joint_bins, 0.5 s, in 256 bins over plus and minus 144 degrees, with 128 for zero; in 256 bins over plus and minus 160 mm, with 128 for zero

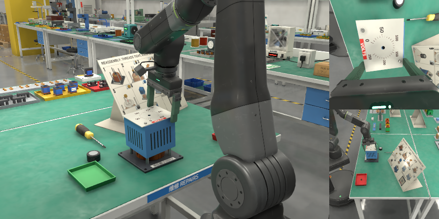R joints 42 19 96 0 55 -96, 336 -342 149, 11 -11 -99, 80 -57 16, 108. Torso joints 347. Base. Camera 86 553 469, 25 -91 -32, -96 -26 1

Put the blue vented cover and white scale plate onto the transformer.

128 129 129 128 126 128 232 128 128 128 128
